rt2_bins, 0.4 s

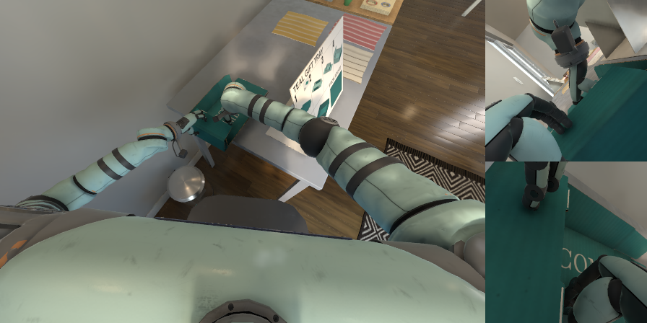R 508 113 813, -20 -12 -97, 83 51 -23, 0, tips 10 32 104, 18 37 104, 3 39 104. L 445 212 872, 40 -20 -89, -79 41 -45, 48, tips 13 -9 104, 18 -68 105, 3 -71 105. Base. Head 6 63. Camera 89 8 1400, 39 4 -92, 10 -100 -1

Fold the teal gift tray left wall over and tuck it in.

0 128 128 128 128 128 128 254 128 128 128 128 128 128 128 128 128 128 129 126 131 136 128 116 128 128 128 128 127 128 128 129 128 128 128 128 128 128
